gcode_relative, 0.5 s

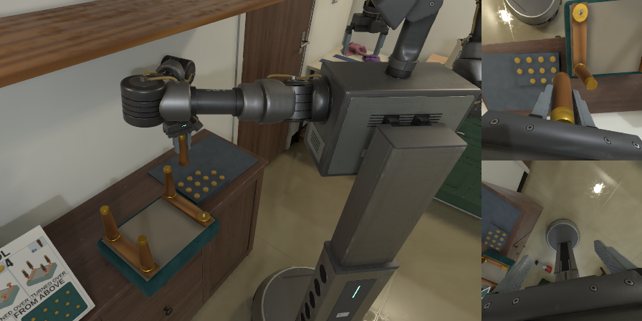R 382 -69 581, 0 0 -100, 0 -100 0, 110. L 244 566 285, 0 0 -100, -46 89 0, 32. Base. Camera -652 525 970, 76 -14 -64, -14 -99 6

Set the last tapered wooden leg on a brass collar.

T2 G91 G1 X-75.6 Y-12.4 Z-2.2 A0.0 B-0.1 C44.7 S22.4
